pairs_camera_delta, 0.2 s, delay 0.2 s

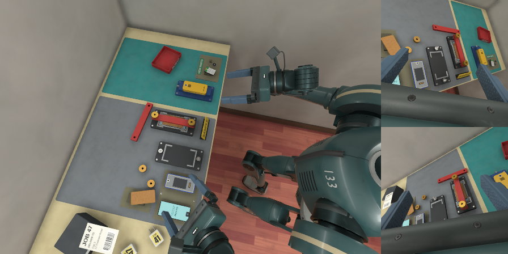R 117 -124 616, -91 2 41, 25 -76 60, 110. L -26 178 502, -49 -41 77, 58 -81 -6, 110. Base. Camera 841, 2 -35 -94

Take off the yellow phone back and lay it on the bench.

R: position x=+0 y=+0 z=+0 | L: position x=+0 y=+0 z=+0 | base forward=+17 left=+47 turn_left=+1.7
